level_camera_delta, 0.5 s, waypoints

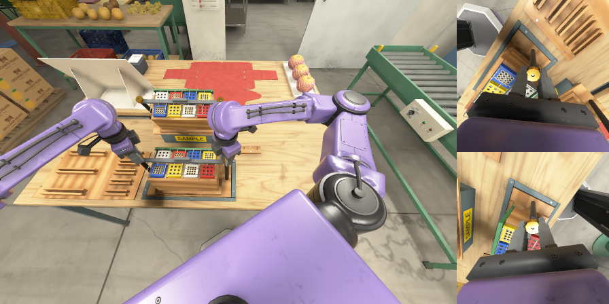R -7 484 288, 0 100 0, 57 1 -82, 25. L -337 483 295, 0 100 0, -51 0 86, 25. Base. Head -31 57. Camera 665, 0 83 55, 100 0 0

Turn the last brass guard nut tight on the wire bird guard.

R500499500499647500493 L499500500500625501493 B500500500 E501500
